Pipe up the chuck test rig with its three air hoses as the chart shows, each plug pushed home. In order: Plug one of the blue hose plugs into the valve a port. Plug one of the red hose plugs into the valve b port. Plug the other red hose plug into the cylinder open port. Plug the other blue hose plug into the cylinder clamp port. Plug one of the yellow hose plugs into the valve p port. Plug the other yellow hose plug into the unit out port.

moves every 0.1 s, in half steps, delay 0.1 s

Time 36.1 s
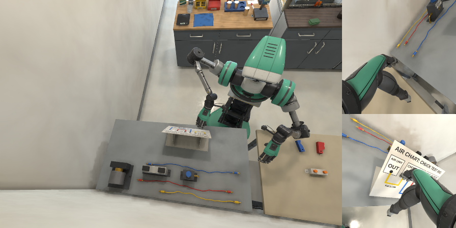C564 R530789367500600501451500413096t515488623i521606624m504606625r487607622l472604602e515721467 L621789307500600501551499586096t515512623i521394624m504394625r487393622l472396602e696796343

hold
R500494500 L500494500
R501482502e505478502 L501482502e501484502
R501466502498500501500e511458504 L501466502e501468508
R501452502e512442503 L502452504498500501500e502452510
R502446504e512442503 L502446504e499450507
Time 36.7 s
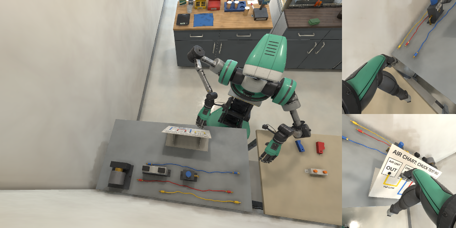C564 R530784367499600500451500413096t515488623i521606624m504606625r487607622l472604602e516717468 L621783307500600500551500586096t515512623i521394624m504394625r487393622l472396602e696792343

R501446502e512444503 L501446502e498450505
R500452500e512448501 L499452498e499452507
R499460498e509450500 L499460498e501454508
R500460500e506452499 L500460500e501458508
R500456500e506452499 L500456500e499456507
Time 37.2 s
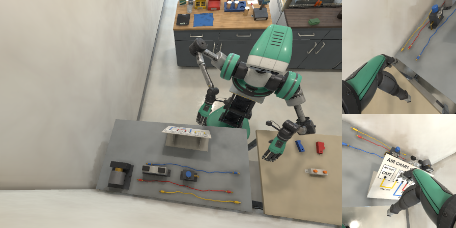C564 R530772367499600500451500413096t515488623i521606624m504606625r487607622l472604602e519702469 L621772307500600500551500586096t515512623i521394624m504394625r487393622l472396602e696779345

R500458500e506450499 L500458500e501456508
R500460500e506450499 L500460500e501456508
R500460500e506452499 L500460500e501456506
R500460500e505454498 L499460498e499458507
R498464501e503454497 L499466498e500460509
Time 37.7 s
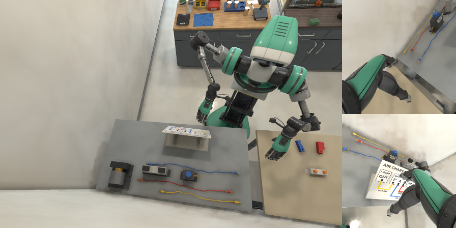C564 R530760367500600500451500413096t515488623i521606624m504606625r487607622l472604602e521689469 L621759307500600500551500586096t515512623i521394624m504394625r487393622l472396602e696767347

R497474499e503456492 L500474500e505464511
R499488498502500499500e501474493 L500488500502500499500
hold
hold
hold
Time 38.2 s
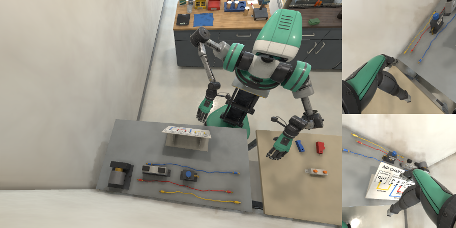C564 R530756367500600501451501413096t515488623i521606624m504606625r487607622l472604602e521681467 L621756307500600501551499586096t515512623i521394624m504394625r487393622l472396602e696760348

hold
hold
hold
Li501500500r500513502l500503502
Li502500500m501500500r501546492l502524507
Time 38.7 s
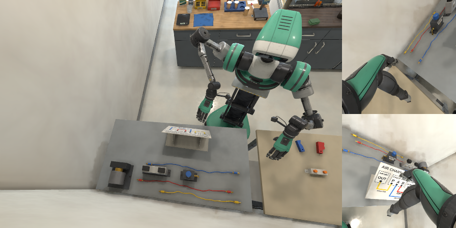C564 R530755367500600501451501413096t515488623i521606624m504606625r487607622l472604602e521681467 L621755307500600501551499586096t515512623i521394624m504394625r487393622l472396602e696760348

Lm502500500r502562468l506556494
Li502500500m502500500r502551450l507562465
Lr501522456l504540454
Lr501505477l502511463
Ll501500487
